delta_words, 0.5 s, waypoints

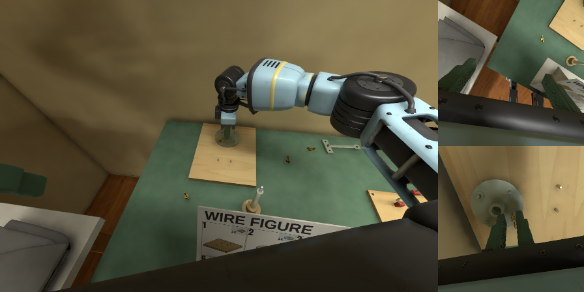R 32 461 429, -1 100 0, -5 0 -100, 17. L -249 152 59, -5 97 25, 98 1 17, 110. Base. Head -10 52. Camera 533, 0 79 62, 100 0 0

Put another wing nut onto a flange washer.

R right 142 up 16 near 7 cw 3 open 3 L right 0 B500500500
